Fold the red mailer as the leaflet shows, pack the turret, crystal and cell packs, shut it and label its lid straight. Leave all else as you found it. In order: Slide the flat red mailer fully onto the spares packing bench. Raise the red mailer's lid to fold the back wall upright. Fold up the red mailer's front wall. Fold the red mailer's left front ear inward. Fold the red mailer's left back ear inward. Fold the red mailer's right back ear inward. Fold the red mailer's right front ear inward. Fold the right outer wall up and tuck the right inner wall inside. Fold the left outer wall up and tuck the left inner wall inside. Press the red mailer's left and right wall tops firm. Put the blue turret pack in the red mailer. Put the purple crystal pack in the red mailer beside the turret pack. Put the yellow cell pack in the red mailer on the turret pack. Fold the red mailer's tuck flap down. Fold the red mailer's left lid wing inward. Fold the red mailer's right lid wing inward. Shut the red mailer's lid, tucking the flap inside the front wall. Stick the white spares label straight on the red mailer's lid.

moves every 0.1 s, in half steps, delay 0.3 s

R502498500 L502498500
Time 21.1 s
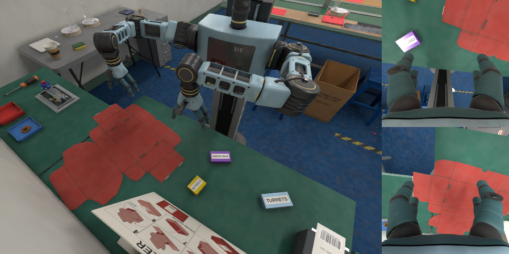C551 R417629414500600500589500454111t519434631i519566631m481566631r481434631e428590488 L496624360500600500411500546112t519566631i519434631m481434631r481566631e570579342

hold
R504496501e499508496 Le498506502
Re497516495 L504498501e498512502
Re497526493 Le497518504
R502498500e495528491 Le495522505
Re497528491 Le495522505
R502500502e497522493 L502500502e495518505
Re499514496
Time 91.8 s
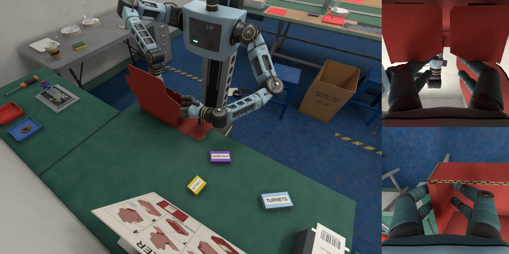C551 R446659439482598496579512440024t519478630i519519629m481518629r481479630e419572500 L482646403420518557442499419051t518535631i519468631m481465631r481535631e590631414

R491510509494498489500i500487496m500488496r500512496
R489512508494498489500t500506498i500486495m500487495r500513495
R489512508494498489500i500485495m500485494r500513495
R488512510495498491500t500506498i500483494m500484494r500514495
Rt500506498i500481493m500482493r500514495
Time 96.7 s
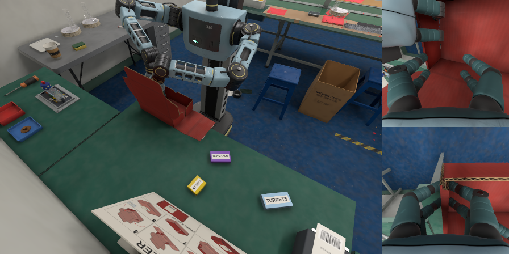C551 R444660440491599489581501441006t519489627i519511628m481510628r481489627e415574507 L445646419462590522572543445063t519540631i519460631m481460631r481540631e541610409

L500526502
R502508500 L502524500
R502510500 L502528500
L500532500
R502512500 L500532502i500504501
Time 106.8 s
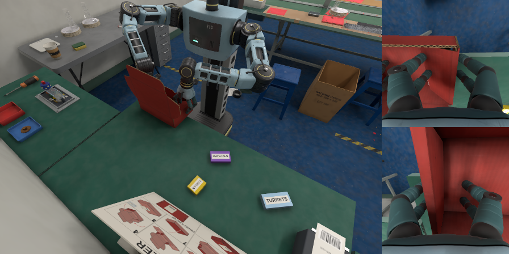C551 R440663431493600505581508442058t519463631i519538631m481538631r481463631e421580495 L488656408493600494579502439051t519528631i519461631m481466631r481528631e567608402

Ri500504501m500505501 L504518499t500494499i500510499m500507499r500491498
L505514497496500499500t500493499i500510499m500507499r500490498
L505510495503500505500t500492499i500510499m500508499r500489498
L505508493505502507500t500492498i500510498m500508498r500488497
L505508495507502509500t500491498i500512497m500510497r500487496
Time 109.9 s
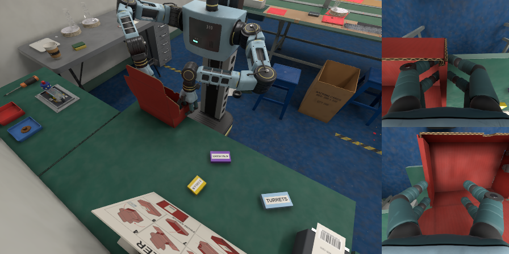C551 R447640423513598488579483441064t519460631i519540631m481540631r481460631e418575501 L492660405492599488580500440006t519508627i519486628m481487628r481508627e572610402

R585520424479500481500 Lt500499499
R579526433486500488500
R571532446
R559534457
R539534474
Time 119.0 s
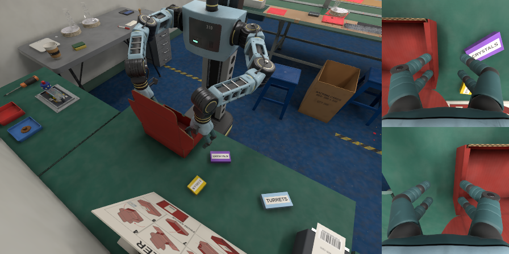C551 R445647397503600498581496441053t519465631i519535631m481534631r481466631e443586475 L506647353496600502581504441051t519534631i519467631m481467630r481534631e566600401

R500532502 Li500498501
Lm500498502
R500530500505500505500m500499501 L500526498499502494500i500498502
Ri500498502 L500522498m500497502
L500508498i500498502
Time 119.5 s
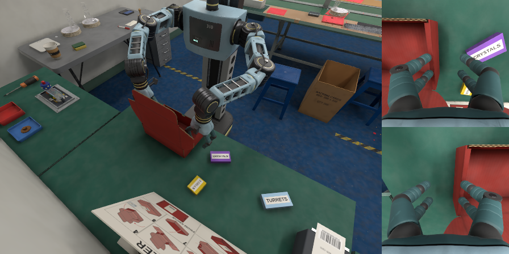C551 R445648398505600495580493441053t519465631i519535630m481535630r481466631e442587475 L506648354495600503581506442051t519534631i519467630m481467630r481534631e566600401

R500526500m500498502 L502490498m500497502
R500510502i500498503 L500472498
R498492502 L500458498i500498501
R497474504m500500502 L498460500
R499460504 Li500501499m500501499
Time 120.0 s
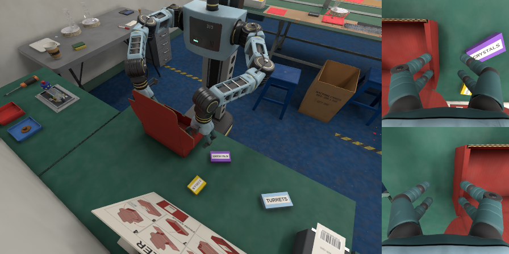C551 R446648397505600495580493441052t519465631i519534630m481534630r481466631e442587476 L506647353496600503581505441052t519534631i519466631m481466632r481534631e565600401

R501460506 Lm500502499
Ri500501499m500501499
hold
hold
hold
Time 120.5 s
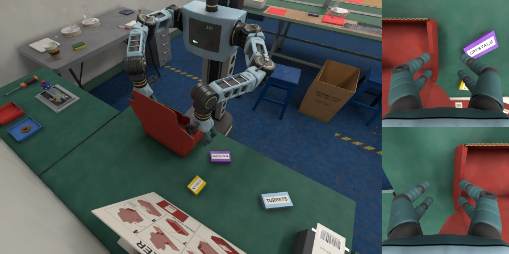C551 R445643397503600498581496441051t519465631i519533633m481533632r481466631e443584476 L506642353497600502581504441053t519534631i519465631m481465632r481534631e566597401

hold
hold
hold
R499500508
hold
hold
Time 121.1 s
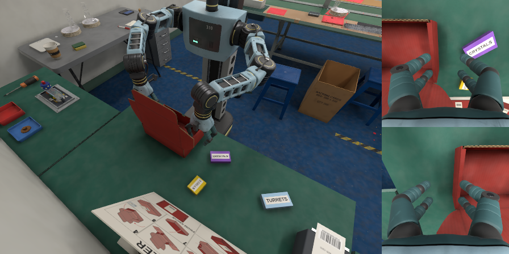C551 R446642397502600498581497441052t519465631i519534632m481534631r481466631e444584476 L506642353497600502581504441052t519534631i519466631m481466631r481534631e566597401

hold
hold
R492478527500488500500t500494500i500506499m500506500r500494500 L520480501500506500500t500506501i500494500m500494500r500506500
R482460554500476500500t500486500i500515499m500514500r500486500 L545466497498514500500t500516501i500485500m500484500r500516500
R470456586500462500500r500486500 L576466492498524500500
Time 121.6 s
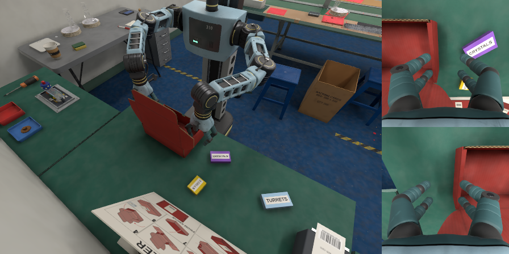C551 R445642398502600498581497441052t519465631i519534632m481534631r481466631e443584476 L506642353497600502581504441052t519534631i519466631m481466631r481534631e566597401

R465466610500452502500i500510500e405448589 L597478489498532500500
R459476623500446502500 L612490485498538500500t500503499
R458482629500442500500 L620496482498540498500
R457484631502440500500 L622498483498540498500
R457484633502440500500 L622498483498540498500
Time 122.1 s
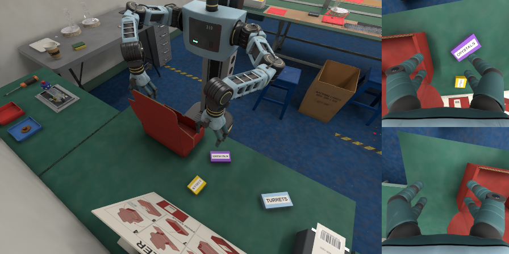C551 R440635413501600498593498463080t519452631i519548631m481548631r481452631e427574490 L520637350497600502570503428082t519550632i519452631m481451632r481549631e577596401

R455484633502440500500 L620498482498540498500
R455484631502440500500 L620496482498540498500
R455484631502440502500 L620496482498540498500
R455484631502440502500 L622498483498538498500
R457484631502440502500 L620502482498538500500
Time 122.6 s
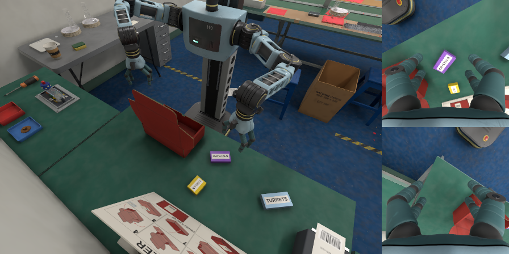C551 R431632439501600498600499503081t519452631i519549631m481548631r481452631e412572515 L545637346499600501547502412082t519550631i519451631m481450631r481549631e593596404

R456486629504440501500 L620508482498538500500
R456486629504440501500 L618518482498540498500
R456486629504440501500 L610524483498538498500
R455484631504440503500 L578520490498526498500
R455484631504440503500 L545512495498514498500
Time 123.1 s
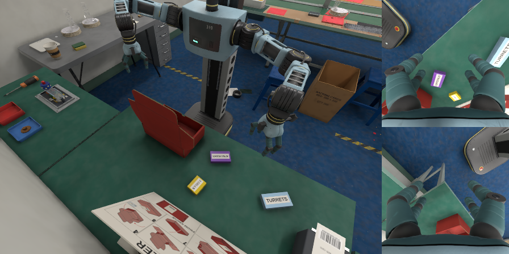C551 R422629465501600498590500544081t519452631i519549631m481548631r481452631e407578541 L570638341499600501521501402082t519550631i519451631m481450631r481549631e603596409

R455486631502440502500
R459488623502442500500
R470490590502458500500 L500498502
R484494552504476501500
hold
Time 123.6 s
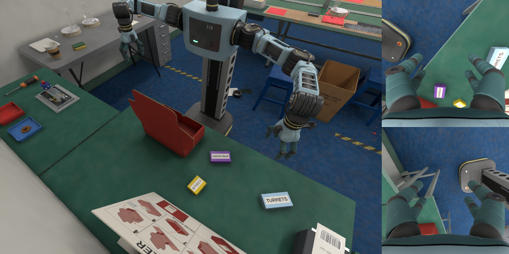C551 R414626490500600498565501576081t519452631i519549631m481548631r481452631e411590566 L580641340500600500509500400082t519550631i519451631m481450631r481549631e606596411

hold
hold
hold
B503502500
B512506500
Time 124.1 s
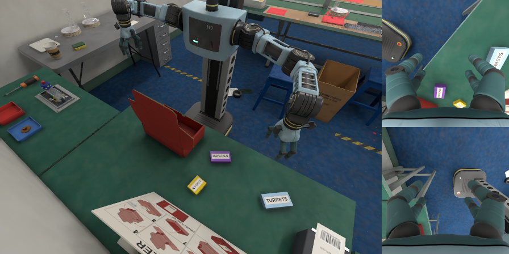C551 R412625497500600500556500583081t519452631i519549631m481548631r481452631e413593570 L580641339500600500509500400082t519550631i519451631m481450631r481549631e606596411

B525512500
B536518500
L499508492 B544522499
B549524499
B551525499
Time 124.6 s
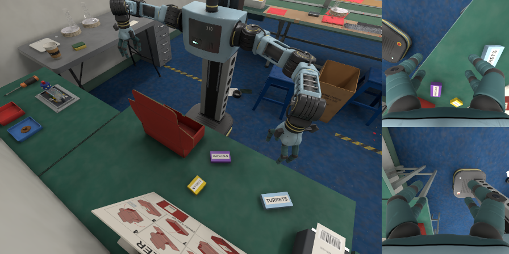C551 R410625484500600500556500583081t519452631i519549631m481548631r481452631e411593559 L577640327500600500509500400082t519550631i519451631m481450631r481549631e604596400

B548523500
B541520500
B531515500
B519510499
hold
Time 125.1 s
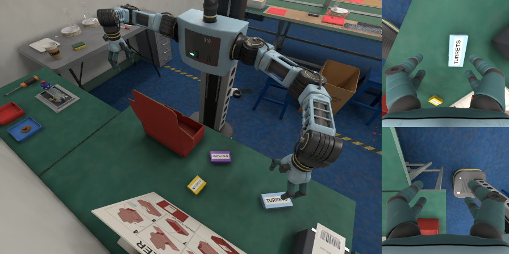C551 R406625457500600501557500582081t519452631i519549631m481548631r481452631e407593531 L573642299500600501509500400082t519550631i519451631m481450631r481549631e600596371

hold
hold
hold
hold
hold
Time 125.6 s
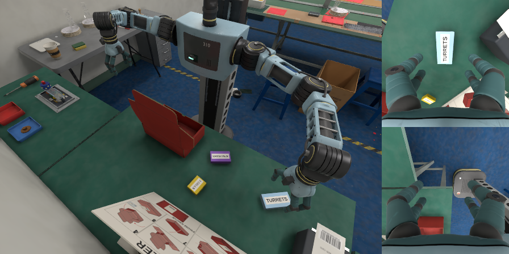C551 R405625453500600500557500582081t519452631i519549631m481548631r481452631e407593526 L573640296500600500509500400082t519550631i519451631m481450631r481550631e600596366

hold
hold
hold
R500500502
hold
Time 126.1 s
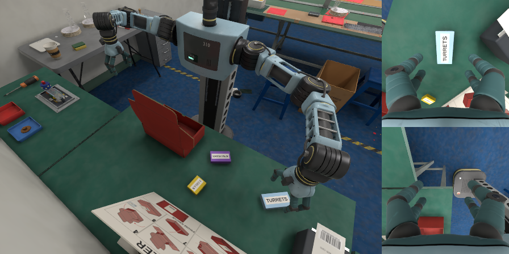C551 R405625453500600500557500582081t519452631i519549631m481548631r481452631e407593526 L572641295500600500509500400082t519550631i519451631m481450631r481550631e599596366

hold
hold
L505540505t500499500i500501500r500499500
L507582507t500495500i500507500m500506500r500493500
L509604507i500505500m500504500r500495500
L509600505t500494500i500505500m500510500r500495500
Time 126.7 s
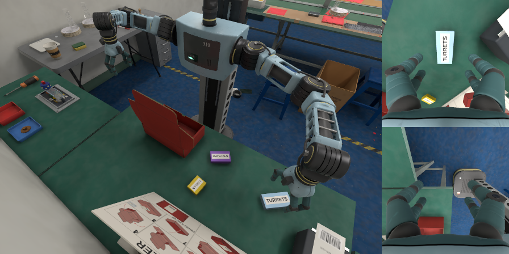C551 R405625453500600500557500582081t519452631i519549631m481548631r481452631e407593526 L572641295500600500509500400082t519550631i519451631m481450631r481549631e599597366

L507582505t500494500i500505500m500504500r500495500
L503562505t500494500i500505500m500504500r500495500
L502538502t500499500i500501500m500500499r500499500
Lt500496500i500506500m500507500r500494500
Lt500499500i500502500m500503500r500498500
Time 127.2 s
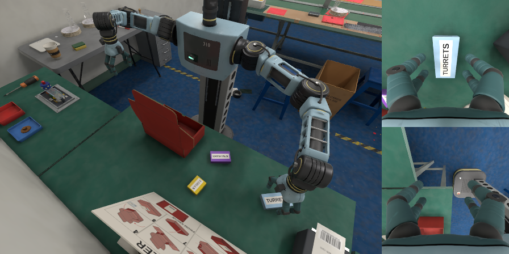C551 R405625452500600500557500582081t519452631i519549631m481548631r481452631e407593526 L574661296500600500509500400066t519541631i519459631m481458631r481542631e601601367

Lt500496500i500506500m500505500r500495500
Lt500495500m500504500r500496500
Lt500488500i500512500m500512500r500488500
Lt500488500i500512500m500512500r500488500
Lt500489500i500512500m500512500r500488500
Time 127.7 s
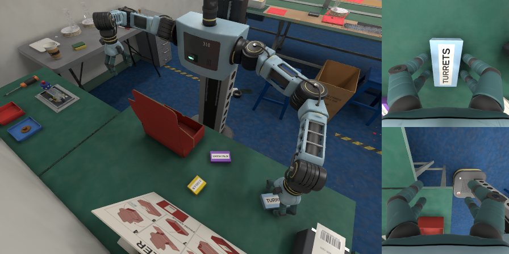C551 R405625453500600500557500582081t519452631i519549631m481548631r481452631e407593526 L574663296500600500509500400059t519538631i519463631m481462631r481538631e601602367

Lt500499499i500504499m500503499r500498499
Lt500496499i500509498m500508498r500493498
Lt500492497i500514496m500513496r500488496
L500496502t500491498m500513497r500487497
L500476502
L500452502
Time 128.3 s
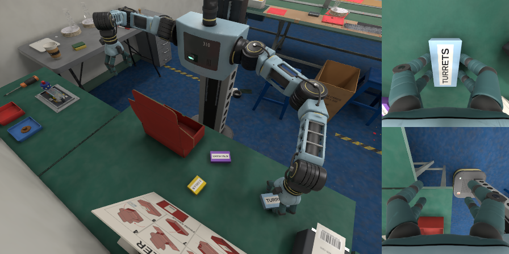C551 R405625453500600500557500582081t519452631i519549631m481548631r481452631e407593526 L574663296500600500509500400045t519531631i519469631m481470631r481531631e601602367

L502424502
L499404504
L497392506
L490392513500502500500
L471412532500508500500
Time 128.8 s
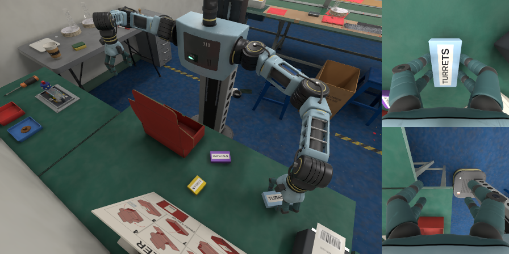C551 R405625452500600500557500582081t519452631i519549631m481548631r481452631e407593526 L574653296500600500509500400044t519530631i519470631m481470631r481531631e601600367

L450440551500514500500
L428466570500518500500
L416484582502522500500
L409492589502524500500
L407496593502524500500
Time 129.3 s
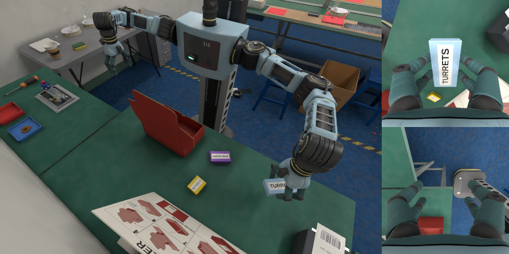C551 R405625453500600500557500582081t519452631i519549631m481548631r481452631e407593526 L567637302500600499503499400044t519530631i519470631m481470631r481531631e603596369

L407498593502524502500
L405498592502524502500
L405498592502524502500e488498488
L404498594502524500500e478500484
L405498592502524500500e471496477
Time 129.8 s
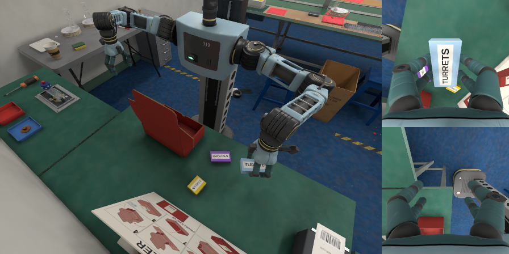C551 R405625453500600500557500582081t519452631i519549631m481548631r481452631e407593526 L549636320501600499487499401044t519530631i519470631m481470631r481531631e605597370

L405498592504524501500e460500473
L401500588504524503500
L398502583502524502500
L395502579502526502500
L393502577502526500500
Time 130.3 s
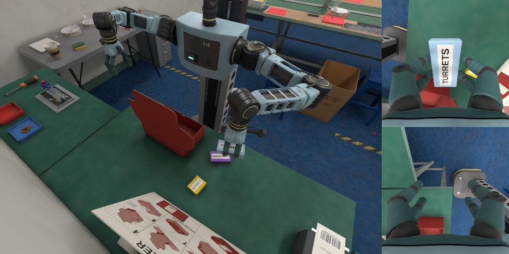C551 R405625453500600500557500582081t519452631i519549631m481548631r481452631e407593526 L529636338501600499471499404044t519530631i519470631m481470631r481531631e599596366

L393502577502524500500
L393504575502524500500
L393504575500524502500
L392502572500524502500
L392502572500524502500
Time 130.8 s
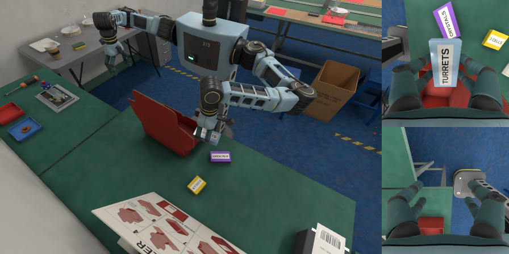C551 R405625453500600500557500582081t519452631i519549631m481548631r481452631e407593526 L508636353501600500455500411044t519530631i519470631m481470631r481531631e582598358

L398502569502522502500
L427502551502516502500
hold
L488500512
hold
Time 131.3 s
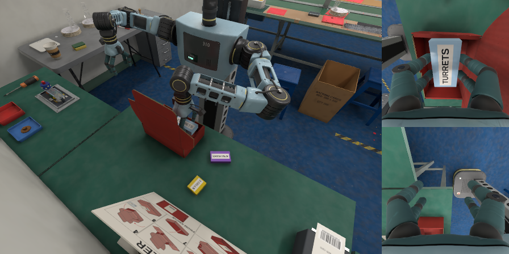C551 R405625453500600500557500582081t519452631i519549631m481548631r481452631e407593526 L487637367501600500441500419044t519530631i519470631m481470631r481531631e560599356

hold
hold
hold
hold
L504500499
L505500497
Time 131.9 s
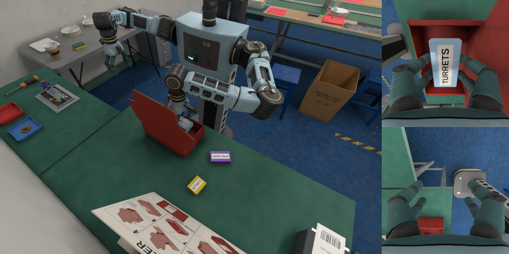C551 R405625453500600500557500582081t519452631i519549631m481548631r481452631e407593526 L485637369500600500440500420044t519530631i519470631m481470631r481531631e559599356

hold
hold
hold
L504534501
L504568499
L504594499500498500500
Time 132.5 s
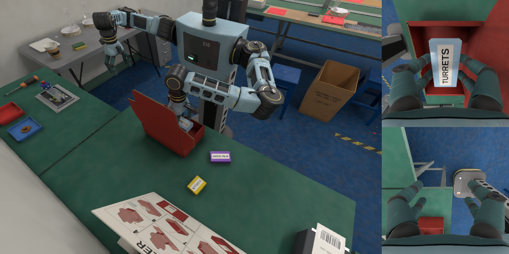C551 R405625453500600500557500582081t519452631i519549631m481548631r481452631e407593526 L485637368500600500440500420044t519530631i519470631m481470631r481531631e559599356

L504600499
L504588499
L504574501
L504558501
L504544501t500494499i500510498m500509498r500491498e502510502
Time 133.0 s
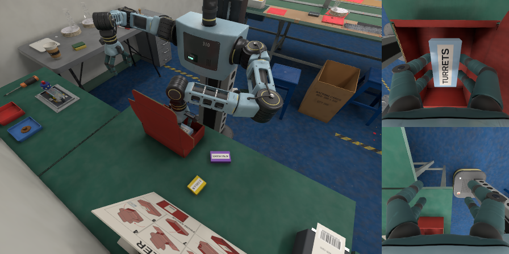C551 R405625453500600500557500582081t519452631i519549631m481548631r481452631e407593526 L485652368500600500441501420044t519530631i519470631m481470631r481531631e561606357

L502528500t500498500i500503500m500503500r500497500
Lt500501500i500499500m500499500r500501500
Lt500503500i500497500m500497500r500503500
Lt500504500i500496500m500496500r500504500
hold
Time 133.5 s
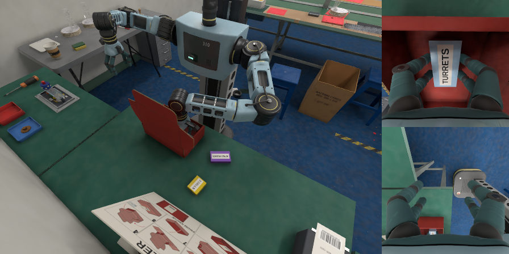C551 R405625453500600500557500582081t519452631i519549631m481548631r481452631e407593526 L486662368500600500441500420046t519531631i519469631m481469631r481531631e561608357

hold
Lt500501500
Lt500501500m500499500
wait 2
R503498496 L502468500
R503498494 L502438500
L502410500
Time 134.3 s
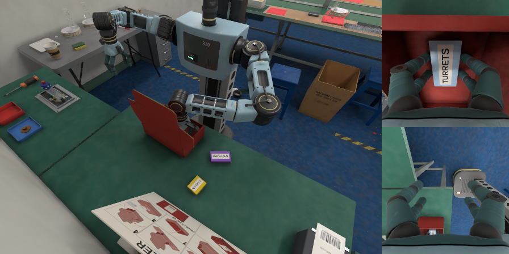C551 R405625453500600500557500582081t519452631i519549631m481548631r481452631e407593526 L486662368500600500441500420055t519535631i519465631m481465631r481535631e561608357

L504398501t500506500i500494500m500494500r500506500
L509394497500498500500t500514500i500486500m500486500r500515500
L517400493500494500500r500514500
L538424478500484500500
L563450461500474500500
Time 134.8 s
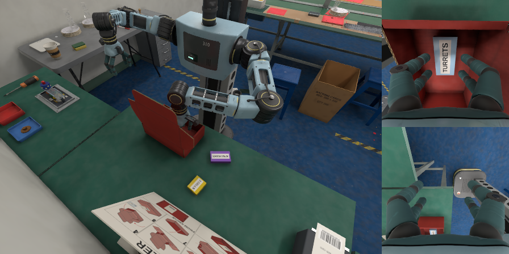C551 R405625452500600500557500582081t519452631i519549631m481548631r481452631e406592525 L486649367500600500441500419060t519538631i519462631m481462631r481538631e561602356

L585476448500466500500m500498500
L598490440500460500500
L605500437500458498500i500499500
L605502435500456498500
L605506435500456498500
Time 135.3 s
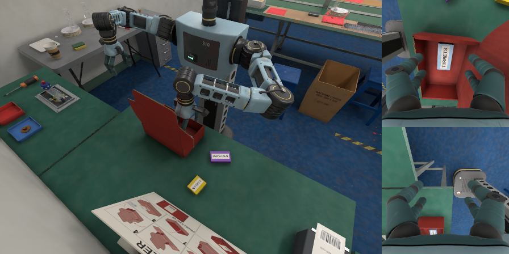C551 R405625452500600500557500582081t519452631i519549631m481548631r481452631e406592525 L496636361499600500453500412082t519549631i519451631m481451631r481549631e573598357

L605512437500456498500
L605520437500458498500
L598526442498460500500
L571522458498472500500
hold
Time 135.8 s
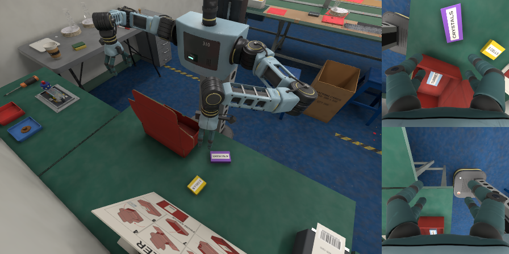C551 R405625452500600500557500582081t519452631i519549631m481548631r481452631e406592525 L517637347500600500482500402082t519549631i519451631m481451631r481550631e592598362

hold
hold
L502500500
hold
hold
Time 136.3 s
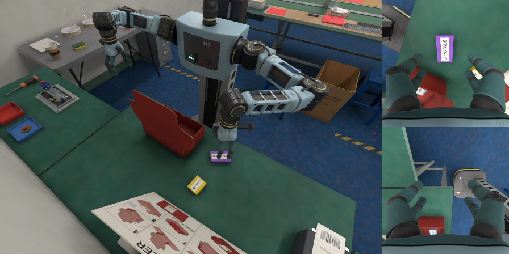C551 R405625452500600500557500582081t519452631i519549631m481548631r481452631e406592525 L527641341500600500497500400082t519549631i519451631m481451631r481550631e599598366

hold
R502498498
hold
hold
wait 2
L501542504500498500500t500497500i500503500m500503500r500496500
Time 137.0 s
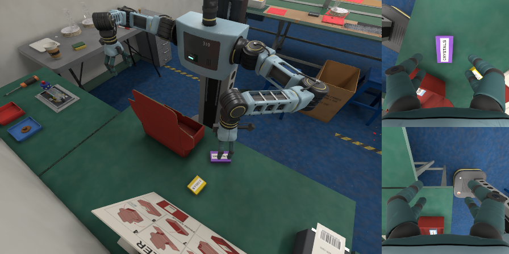C551 R405625451500600500557500582081t519452631i519549631m481548631r481452631e406592525 L527641341500600500497500400082t519549631i519451631m481451631r481550631e599598366

L503584505t500493501i500508501m500508501r500491501
L505604505t500494500i500510500m500510500r500495500
R502500500 L505600505500498500500t500495500i500504500m500504500r500495500
L503582505t500496499i500503499m500503499r500496499
L503564505t500497500i500503500m500502500r500496500
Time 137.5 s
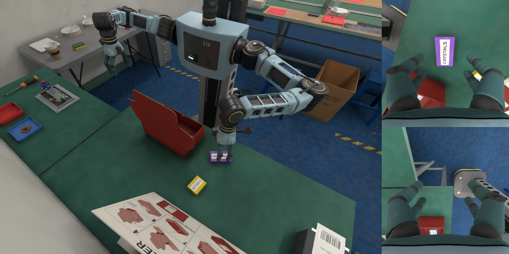C551 R405625451500600500557500582081t519452631i519549631m481548631r481452631e406592525 L528651341500600500498500400072t519544631i519456632m481456632r481544632e600601366

L502538502t500496500i500506500m500506500r500495500
Lt500499500i500501500m500501500r500499500
Li500501500m500501500r500499500
Lt500494500i500505500m500505500r500494500
L502500502t500488500i500512500m500512500r500488500
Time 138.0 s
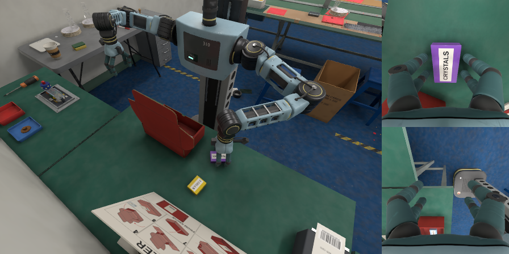C551 R405625451500600500557500582081t519452631i519549631m481548631r481452631e406592525 L528663341500600500499500400061t519539631i519462631m481462631r481539631e600603367

Lt500488500r500488500
Lt500488500i500512500m500512500r500488500
Lt500499500i500504499m500503499r500498499
Lt500496499i500509498m500508498r500493498
Lt500493498i500514496m500514496r500488497
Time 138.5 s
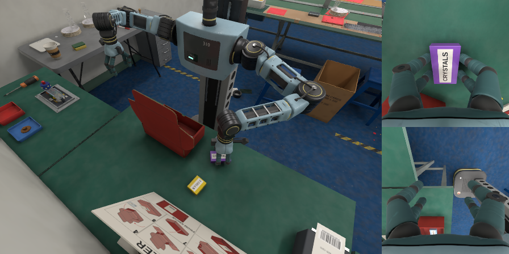C551 R405625451500600500557500582081t519452631i519549631m481548631r481452631e406592525 L528663341500600500499500400046t519531632i519468632m481469632r481531632e600603367

Lt500492498m500513497
L500496500m500512497
L500476500i500512497
L500450500
L502422502
L502402502e499472496
